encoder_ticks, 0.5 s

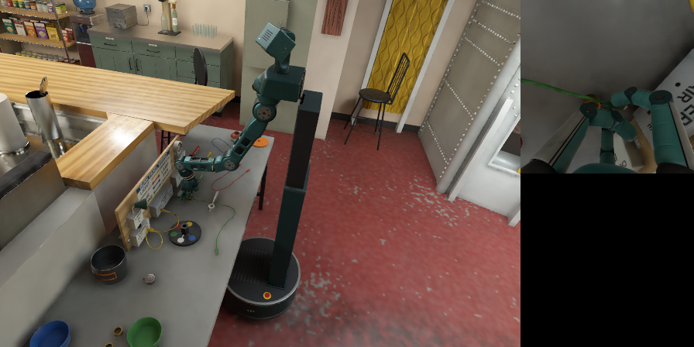R joints -7 19 66 3 -109 6, 476 51 29, 27 2 -96, 96 1 27, 24, tips 0 29 104, 13 8 137, -13 8 137. Torso joints 754. Base. Camera -126 1289 1269, 12 -78 -61, -97 -21 8
1971,2268,2795,2086,809,2118,24,0,29,104,13,8,137,-13,8,137,754,0,0,2048

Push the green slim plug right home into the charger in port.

2027,2368,2615,2102,811,2156,8,0,29,104,5,3,131,-6,2,132,754,0,0,2048
